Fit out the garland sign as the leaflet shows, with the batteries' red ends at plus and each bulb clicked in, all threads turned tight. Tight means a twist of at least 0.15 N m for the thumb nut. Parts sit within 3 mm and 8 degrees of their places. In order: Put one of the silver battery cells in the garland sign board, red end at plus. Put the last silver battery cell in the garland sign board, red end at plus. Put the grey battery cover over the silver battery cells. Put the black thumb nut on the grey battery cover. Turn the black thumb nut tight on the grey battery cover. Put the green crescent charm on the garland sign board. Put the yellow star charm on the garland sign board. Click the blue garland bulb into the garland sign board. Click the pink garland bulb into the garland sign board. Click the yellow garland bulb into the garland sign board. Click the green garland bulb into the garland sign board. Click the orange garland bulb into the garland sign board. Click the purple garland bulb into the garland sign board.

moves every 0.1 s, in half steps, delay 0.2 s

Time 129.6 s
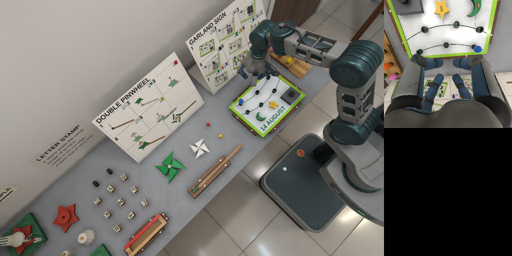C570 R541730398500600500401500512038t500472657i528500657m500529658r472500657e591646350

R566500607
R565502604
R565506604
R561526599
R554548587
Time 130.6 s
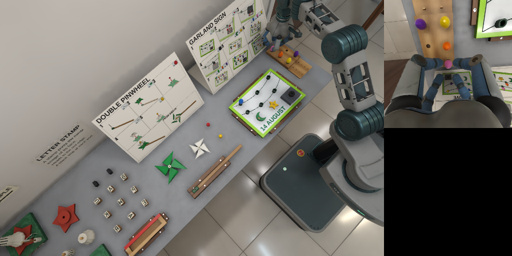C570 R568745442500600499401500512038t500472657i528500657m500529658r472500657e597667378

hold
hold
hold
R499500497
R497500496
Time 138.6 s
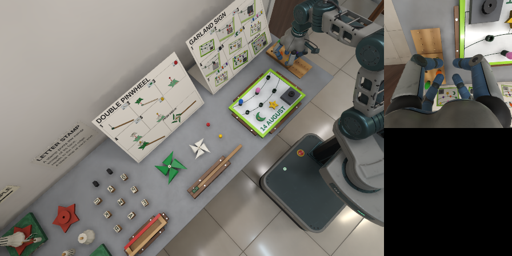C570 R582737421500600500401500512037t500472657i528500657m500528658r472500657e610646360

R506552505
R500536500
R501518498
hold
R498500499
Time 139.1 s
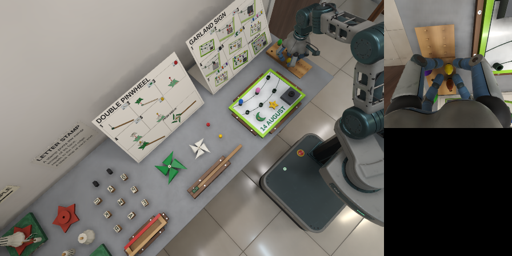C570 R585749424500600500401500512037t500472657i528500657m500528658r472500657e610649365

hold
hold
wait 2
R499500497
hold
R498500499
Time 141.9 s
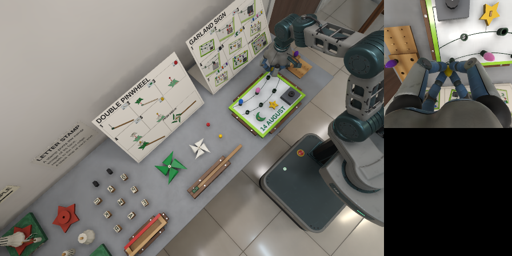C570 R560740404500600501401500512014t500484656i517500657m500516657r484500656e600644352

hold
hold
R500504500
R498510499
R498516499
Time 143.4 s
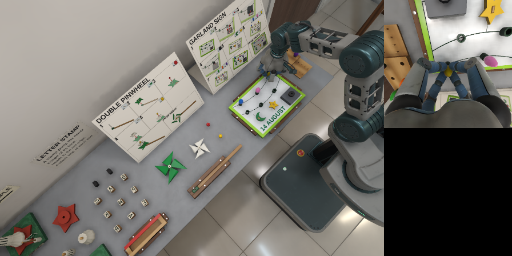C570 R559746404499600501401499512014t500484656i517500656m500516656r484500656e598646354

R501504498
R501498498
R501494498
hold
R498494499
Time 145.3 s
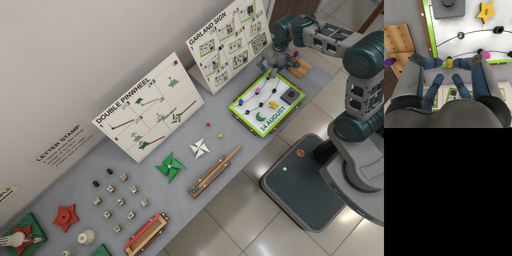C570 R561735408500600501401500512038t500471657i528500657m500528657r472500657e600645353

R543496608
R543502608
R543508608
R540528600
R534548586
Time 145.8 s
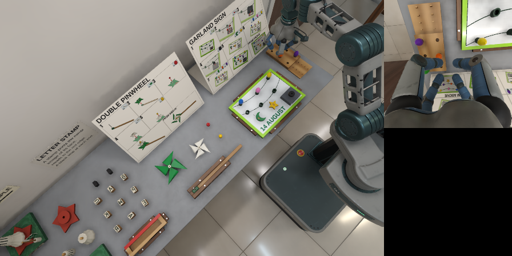C570 R572732436500600500401500512038t500471657i528500657m500528657r472500657e601658373

R521560556
R508562524
R500550504
R500536500
R499518502
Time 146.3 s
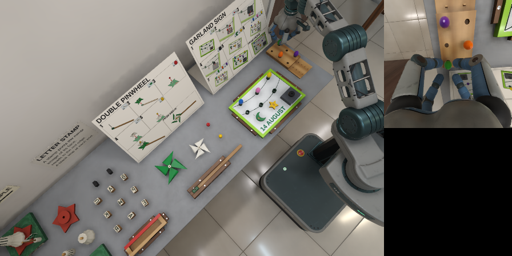C570 R578746451500600500401500512038t500471657i528500657m500528657r472500657e602673384

hold
hold
hold
Rt500506500i495500500m500494500r506500500
Rt500512500i489500500m500488500r512500500
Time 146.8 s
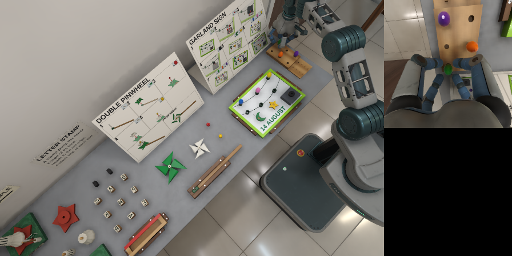C570 R578749451500600500401500512038t500471657i528500657m500528657r472500657e602673384

Rt500512500i489500500m500488500r512500500
Rt500505500i492500500m500495500r505500500
Rt500506497i490500496m500490495r510500495
Rt500514491i478500487m500477486r522500487
Rt500522486i468500478m500467477r532500478
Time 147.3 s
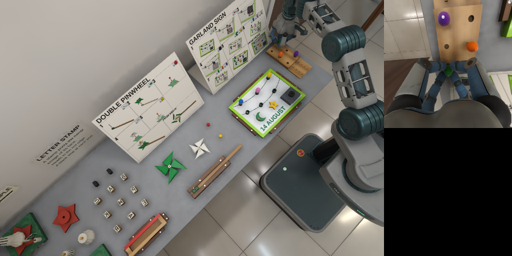C570 R578749451500600500401500512015t500483657i518500657m500517657r483500657e602673384

Ri469500478
R500498500t500515492i476500485m500475485r523500486
R500486500t500513493i479500487m500478487r521500488
R499468497
R496450487e506478488
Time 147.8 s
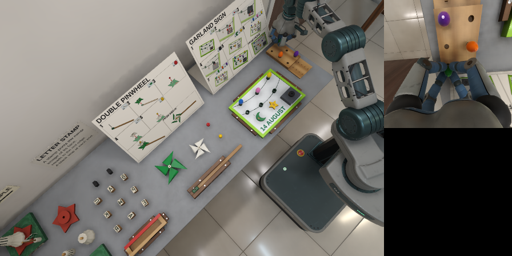C570 R578748451500600500401500512013t500484656i517500657m500516656r484500656e602673384

R488438471e505462478
R472438445
R457448419t500515492i476500485m500476485r523500486
R449462403
R451474400t500517491i473500483m500473483r526500484
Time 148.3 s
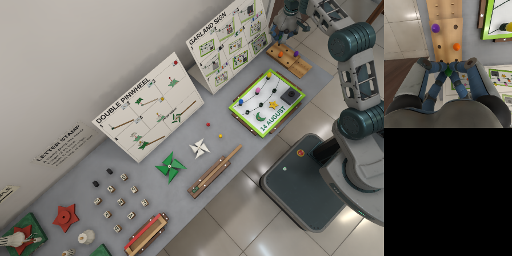C570 R572733440500600501401500512013t500484656i517500656m500516656r484500656e601660374

R450484397t500519489i470500480m500470480r529500481
R446488395t500520488i469500478m500469478r530500479
R448492396
R448498396
R447500398e494478447
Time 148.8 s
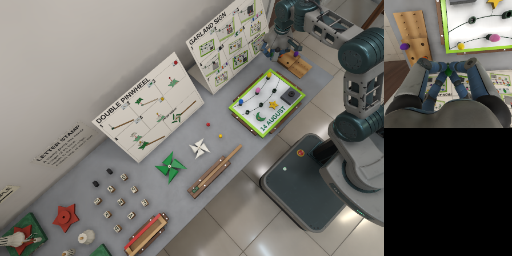C570 R558728412500600501401500512013t500484656i517500656m500516656r485500656e598646354

R445502397
R450504397
R448508396
R447512398
R448516401
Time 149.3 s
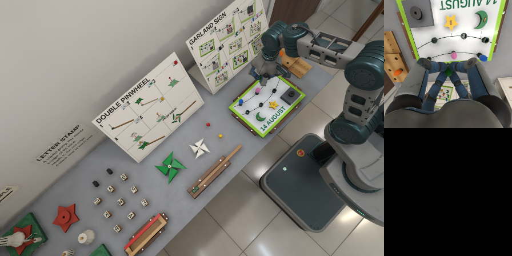C570 R543730381500600501401500512013t500484656i517500656m500516656r485500656e596641339

R451526407
R459536418
R472540445
R485536472
R496522491
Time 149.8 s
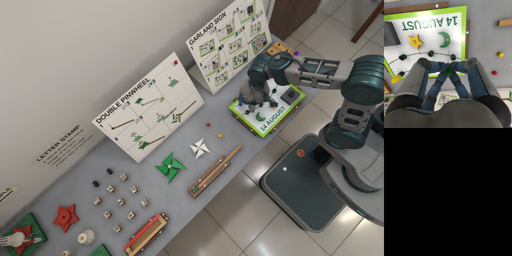C570 R533738361500600501401500512013t500484656i517500656m500516656r485500656e589640330

Rt500514492i476500484m500475485r523500486
Rt500513493i478500486m500478487r520500488
hold
R500500500
R498506499
R496512498
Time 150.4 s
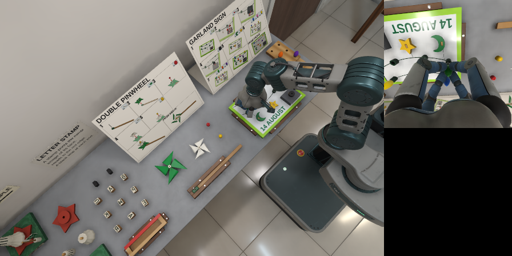C570 R532740360500600500401500512013t500484656i517500656m500516656r484500656e588640330

R496516498
R498516499
R500518500
R501522498t500514493i476500485m500476485r522500487
R501520498t500513493i477500486m500478486r521500488
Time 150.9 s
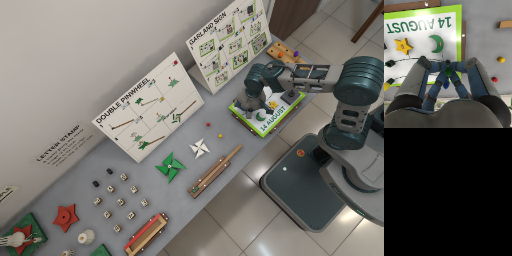C570 R532744360500600500401500512013t500484656i517500656m500516656r484500656e586641331

R501518498
R501522498t500515492i474500483m500474484r524500485
R499522497t500518490i472500482m500472482r528500482
R499524497t500520488i469500479m500469479r531500479
R499522497
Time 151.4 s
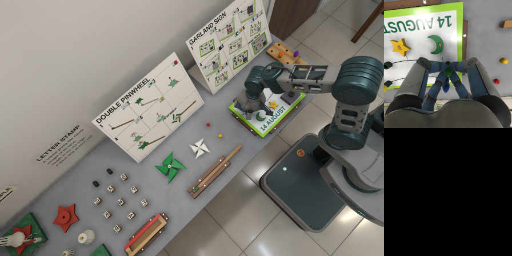C570 R532746360499600501401499512013t500484656i517500656m500516656r485500656e585641331

R501514498r530500479
R501506498
R499500497
R499496497
hold
hold
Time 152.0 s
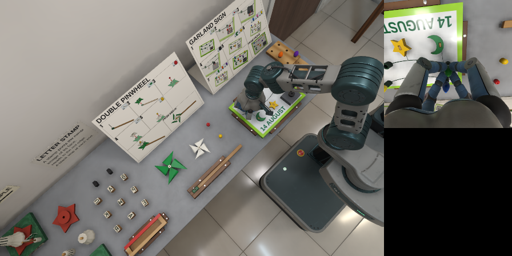C570 R532746360500600500401500512013t500484656i517500656m500516656r485500656e585641331

R499492497
R499488497
hold
hold
hold
R498500499t500515491i476500485m500476485r524500485
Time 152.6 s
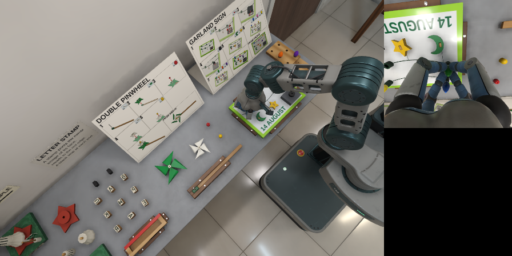C570 R532745360500600500401500512013t500484656i517500656m500516656r485500656e586641331

R498506499t500505498i492500496m500491496r508500496
R498506499t500499500i501500500m500501500r499500500
R498500499t500497500i503500500m500503500r497500500
R498488499t500495500i505500500m500505500r495500500
R501470503t500490500i509500500m500510500r489500500e518496500
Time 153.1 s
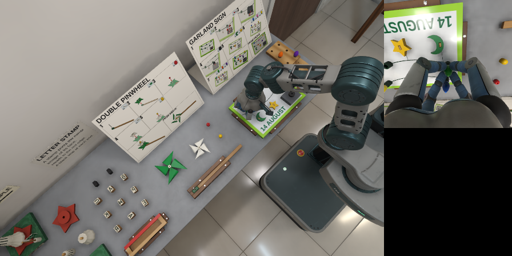C570 R532746360500600500401500512018t500481656i519500656m500518656r482500656e585641331

R510446514500502500500t500490501i508500501m500509501r490500501
R523436534500504500500t500494501r493500501
R539450563500504500500t500499501
R555472589500506500500
R564488606498508499500
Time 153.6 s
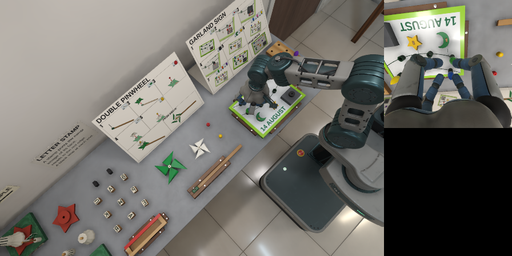C570 R536734367500600501401500514037t500471657i528500657m500528657r472500657e593640332

R566496607498508499500
R567500605500508500500
R567500605502508501500
R567500605503508499500
R565500604501508498500e522520561
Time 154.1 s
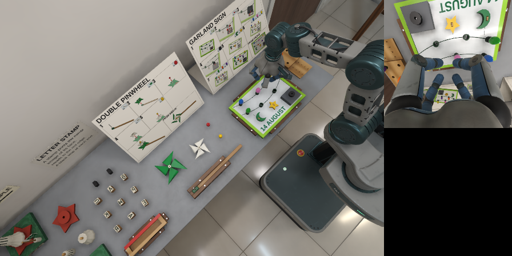C570 R556732399500600500402500522037t500472657i528500657m500528657r472500657e599642345

R564500606500508500500
R567504605502506501500
R563520600502506501500
R556536592503506499500
R537556562
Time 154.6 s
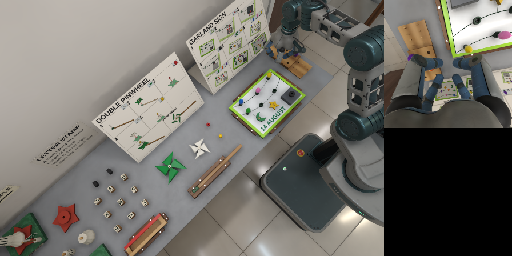C570 R571733424500600499404500527037t500472657i528500657m500528657r472500657e604649363

R517568527502502501500
R505558507
R502540501
R498520499
hold
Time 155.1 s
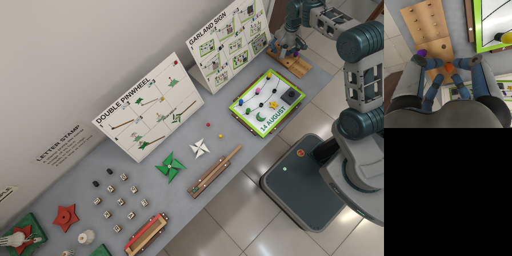C570 R577748433500600500404500529037t500472657i528500657m500528657r472500657e604656372

hold
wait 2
R499500497
R497500496
hold
hold
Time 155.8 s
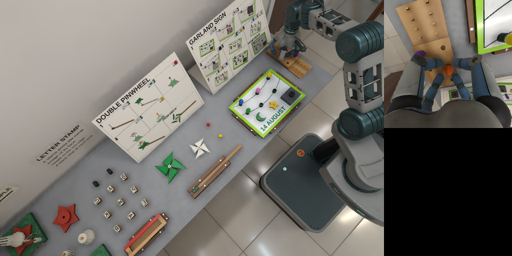C570 R577749433500600500404500529037t500472657i528500657m500528657r472500657e603656371

hold
Rt500506500i495500500m500495500r505500500
Rt500512500i489500500m500489500r511500500
Rt500512500i489500500m500489500r511500500
Rt500505500i490500500m500490500r511500500
Ri495500500m500501500r505500500
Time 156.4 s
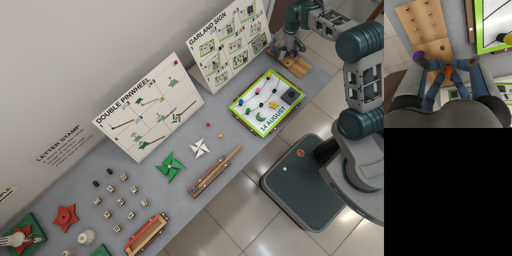C570 R576749433500600500404500529018t500483658i519500658m500519658r481500657e603656371

Rt500505498i494500497m500494497r505500497
Rt500515493i481500489m500480489r518500489
Rt500522487i470500479m500469480r530500480
R500496500t500523486i467500476m500466477r533500477
R500484500
R499466497i468500478
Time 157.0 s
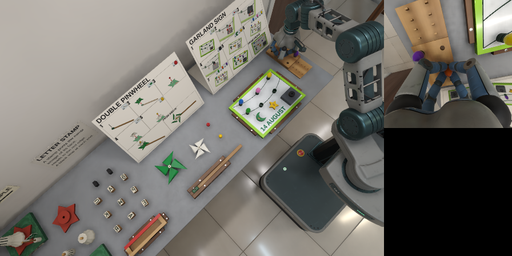C570 R576748433500600500404500529013t500485657i516500657m500517657r484500657e603656371

R494444486
R485428468
R472432438
R460446412e499456432
R452464394e500460426
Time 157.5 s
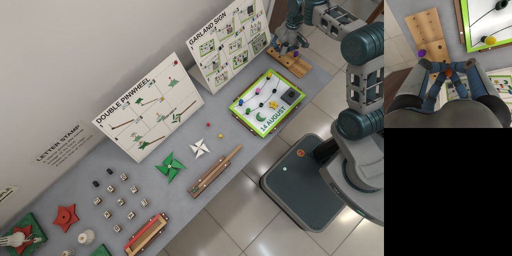C570 R573734426499600501404499529013t500485657i516500657m500517657r484500657e604649363

R450480388
R449492386
R447498385
R447506385
R448514387
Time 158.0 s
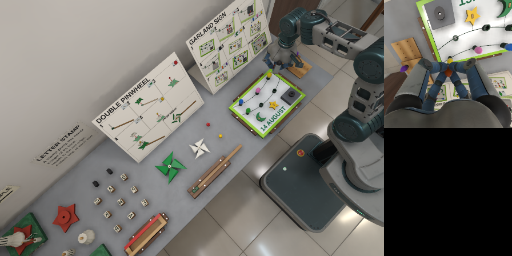C570 R559729393499600501404499529013t500485657i516500657m500517657r484500657e603640342

R452528394
R459540406498500499500
R472546436e483500489
R487542468
R497526492
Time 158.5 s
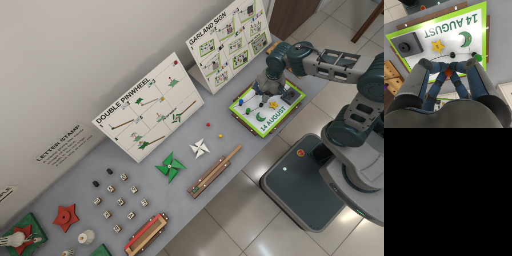C570 R549737370500600501404500529013t500485657i516500657m500517657r484500657e599638331

R499508497
hold
hold
R498506499
R497512496
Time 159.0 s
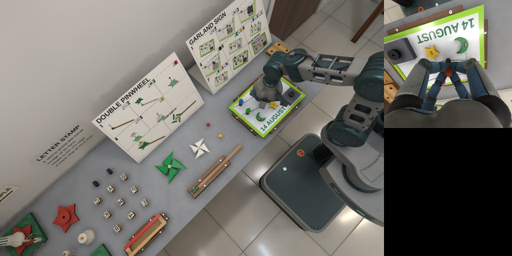C570 R548740369500600500404500529013t500485657i516500657m500517657r484500657e598638332

R497516496
R498516499
R500520500
R500522500
R500520500
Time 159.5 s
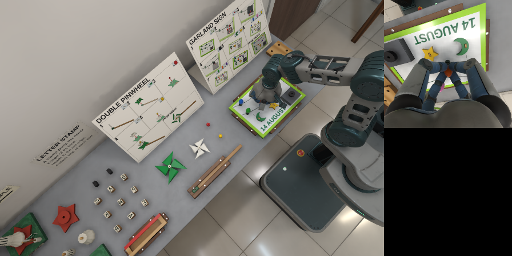C570 R548745368500600500404500529013t500485657i516500657m500517657r484500657e596639333

R500516500
R498520499
R498522499
R498524499
R498522499
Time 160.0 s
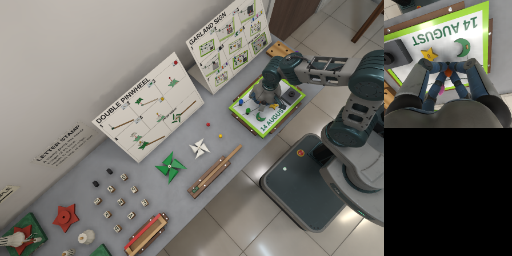C570 R548746368499600501404499529013t500485657i516500657m500517657r484500656e595639333

R498514499
R498506499
R498500499
R498496499
hold
hold
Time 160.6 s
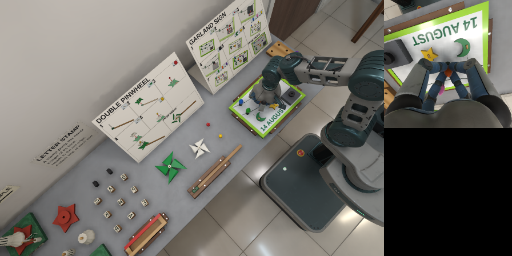C570 R548746368500600500404500529013t500485657i516500657m500517657r484500657e596639333

R498492499
R498488499
hold
hold
hold
R498500499t500517490i475500484m500475484r525500484
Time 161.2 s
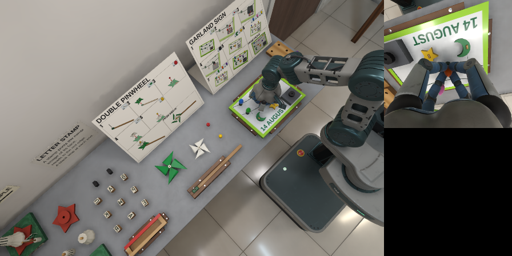C570 R548745368500600500404500529013t500485657i516500657m500517657r484500657e596639333

R498506499t500506497i491500496m500491496r509500496
Rt500499500i501500500m500501500r499500500
R498500499t500497500i503500500m500503500r497500500
R498488499t500495500i505500500m500505500r495500500
R501472503t500488500i511500500m500511500r489500500
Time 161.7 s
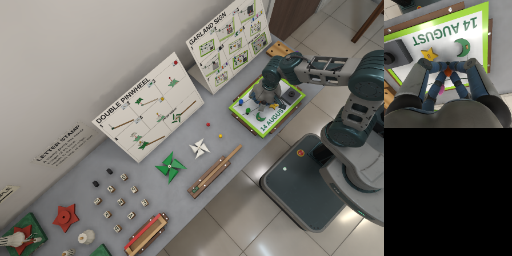C570 R548746368500600500404500529019t500482657i518500657m500519657r481500657e596639333

R510450512t500489500m500509500
R522438527t500494500i506500500m500505500r494500500
R541450555
R559470581
R570488595
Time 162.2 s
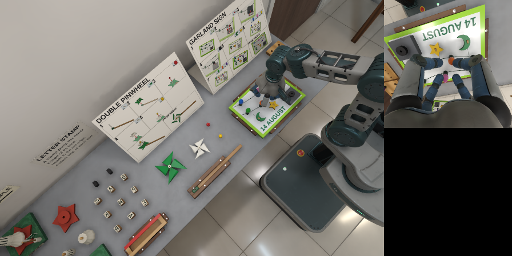C570 R552734374500600501404499529038t500471657i528500657m500528657r471500657e602638332

R572496596
R572500596e526510554
R570500595
R573500594
R571500593
